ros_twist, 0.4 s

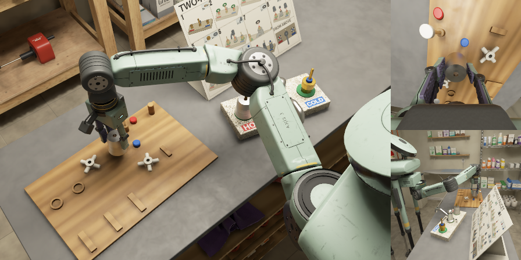R 747 116 79, 0 0 -100, -99 -13 0, 46. Base. Camera 172 435 943, 40 -44 -80, -75 -66 -1

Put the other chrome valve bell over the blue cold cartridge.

twist: {linear: {x: -0.135, y: -0.082, z: 0.128}, angular: {x: 0.00, y: 0.00, z: 0.00}}
gripper: {position: 0.037}
cmd_vel: {linear: {x: 0.000, y: 0.000}, angular: {z: 0.000}}
